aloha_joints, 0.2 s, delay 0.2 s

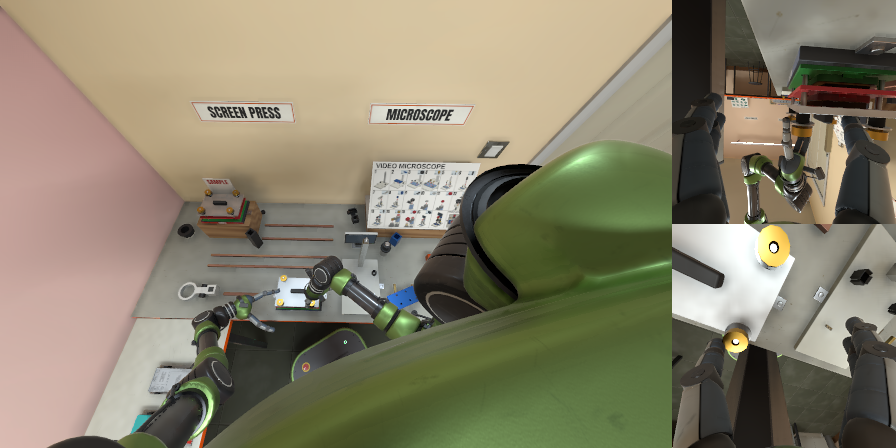R joints -21 -19 106 29 -78 104, 313 -99 115, 1 -17 -99, 6 -98 17, 126, tips 0 -76 145, 12 74 147, -12 74 146. L joints 16 11 39 75 -82 123, 368 99 72, -46 -79 -40, 86 -51 2, 126, tips 0 75 145, 12 -74 147, -12 -74 147. Torso joints 830. Base. Camera 91 -33 1021, 46 -26 -85, -49 -87 0
[0.271, 0.186, 0.676, 1.309, -1.423, 2.153, 1.00, 0.000, 0.075, 0.145, 0.012, -0.074, 0.147, -0.012, -0.074, 0.147, -0.367, -0.336, 1.846, 0.511, -1.366, 1.809, 1.00, 0.000, -0.076, 0.145, 0.012, 0.074, 0.147, -0.012, 0.074, 0.146, 0.830, 0.000, 0.000, 0.000]

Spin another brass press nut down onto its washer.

[0.267, 0.187, 0.673, 1.298, -1.412, 2.165, 1.00, 0.000, 0.075, 0.146, 0.012, -0.074, 0.146, -0.012, -0.074, 0.146, -0.256, -0.311, 1.826, 0.520, -1.424, 1.714, 0.97, 0.000, -0.074, 0.146, 0.012, 0.074, 0.147, -0.012, 0.074, 0.147, 0.830, 0.000, 0.000, 0.000]
